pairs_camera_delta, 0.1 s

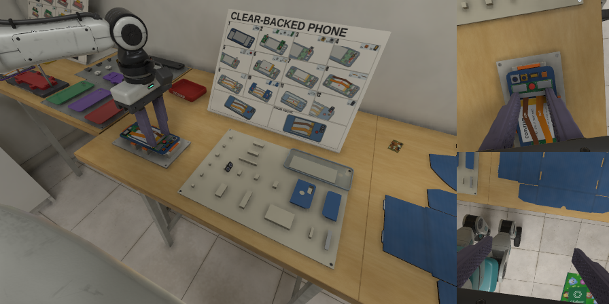R 367 88 35, 0 70 72, 88 34 -33, 128. L -186 -43 588, 0 70 72, -48 63 -61, 40. Base. Head 28 46. Camera 1286, 0 -70 -72

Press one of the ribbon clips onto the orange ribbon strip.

L: position x=+0 y=+0 z=+1 grip=+15 | base forward=+0 left=+0 turn_left=+0.0
